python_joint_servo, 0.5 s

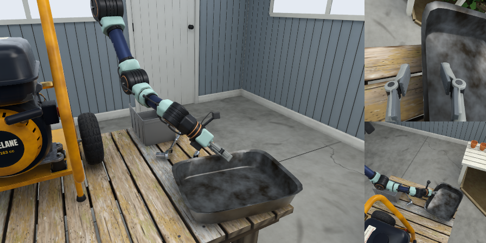R joints -11 30 57 42 -59 90, 590 244 59, 37 65 -67, 92 -18 34, 50. Torso joints 312. Base. Camera 1261 -236 563, -83 39 -41, 43 90 -1
arm.servo_j([-0.183, 0.530, 0.988, 0.727, -1.026, 1.568])
arm.gripper.move(0.050)
torso.move(0.312)
base.move(0.000, 0.000, 0.000)

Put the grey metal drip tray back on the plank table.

arm.servo_j([-0.116, 0.401, 1.481, 0.663, -1.351, 1.763])
